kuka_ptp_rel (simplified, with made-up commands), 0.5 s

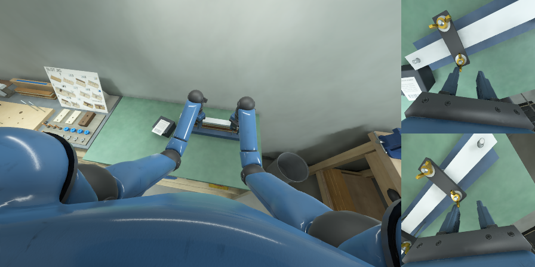R joints -11 24 89 0 -113 -135, 560 -122 161, 0 0 -100, -56 -83 0, 41. L joints -12 25 88 0 -113 157, 564 117 161, 1 0 -100, -57 -82 -1, 41. Torso joints 804. Base. Camera 96 13 854, 50 9 -86, 17 -99 0

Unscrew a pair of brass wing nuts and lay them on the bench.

R: PTP_REL {A1 4.50, A2 1.73, A3 -2.80, A4 0.12, A5 0.93, A6 9.51}
R: GRIP(40.1)
L: PTP_REL {A1 -3.50, A2 3.88, A3 -6.44, A4 0.12, A5 2.31, A6 -10.08}
L: GRIP(40.1)
SET_base({forward -0.1, left 0.1, turn_left 0.01})
